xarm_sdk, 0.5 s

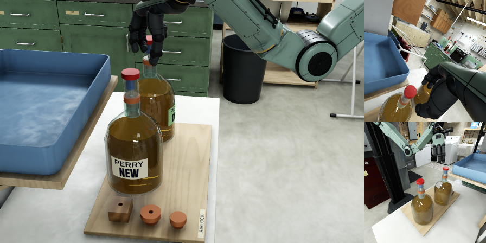R 751 53 405, 14 -1 -99, 51 -85 8, 54, tips 19 19 149, 31 93 150, 8 92 149, -13 48 79. Base. Camera 649 986 780, 1 -85 -52, -100 -3 2
arm.set_servo_cartesian([751.2, 53.5, 405.1, 175.2, -6.7, 31.5])
arm.set_gripper_position(402)
arm.move_thumb(19.0, 19.0, 148.6)
arm.move_index(31.1, 92.7, 150.1)
arm.move_middle(7.6, 92.5, 149.4)
arm.move_ring(-13.3, 48.3, 79.0)
base.move(0.0, 0.0, 0.0)

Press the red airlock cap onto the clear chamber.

arm.set_servo_cartesian([699.4, 48.8, 421.7, 171.4, -14.6, 31.8])
arm.set_gripper_position(401)
arm.move_thumb(19.2, 18.3, 148.6)
arm.move_index(31.1, 93.0, 150.1)
arm.move_middle(7.6, 91.7, 149.3)
arm.move_ring(-13.3, 48.3, 79.7)
base.move(0.1, 0.0, 0.0)
